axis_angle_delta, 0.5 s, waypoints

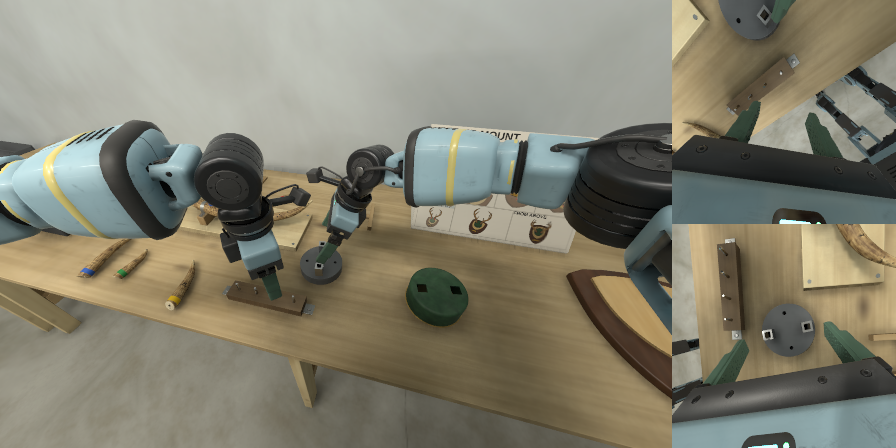R 564 25 970, 3 43 -90, 100 -8 0, 106. L 428 118 1014, 1 -2 -100, -90 -44 0, 64. Base. Head 0 42. Camera 175 0 1366, 74 0 -67, 0 -100 0

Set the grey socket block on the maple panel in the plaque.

right position: 0.4 1.2 -6.3; rotation: -0.73 0.63 0.27 0.7
left position: 0.0 0.0 0.0
